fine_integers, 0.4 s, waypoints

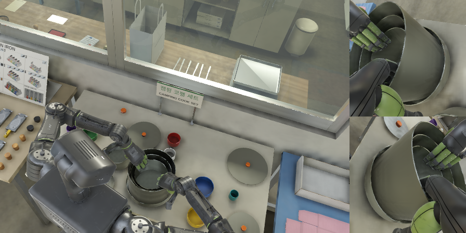R 364 -154 98, 21 -9 -97, 3 100 -9, 64, tips 15 7 125, 21 86 125, 4 86 125, -13 86 122, -27 88 108. L 384 62 101, 22 12 -97, 13 98 16, 63, tips 15 -7 125, 21 -85 126, 4 -85 126, -12 -85 122, -26 -87 109. Base. Camera -200 -408 1441, 56 27 -78, 55 -83 9
36409,-15409,9849,263,29281,-1335,6433,1495,660,12476,2116,8561,12502,356,8624,12514,-1263,8601,12161,-2667,8782,10835,38374,6169,10089,2119,29141,2085,6342,1518,-668,12473,2135,-8486,12561,450,-8536,12560,-1209,-8539,12154,-2591,-8673,10876,0,0,0

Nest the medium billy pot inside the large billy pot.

36682,-15184,10389,477,29307,-1554,8154,1500,-246,12422,2172,9310,12628,351,9760,12512,-1229,9525,12155,-2636,9724,10585,38510,6070,10567,1950,29189,2331,8082,1526,233,12463,2141,-9051,12698,448,-9677,12514,-1201,-9461,12248,-2663,-9555,10638,17,1,2
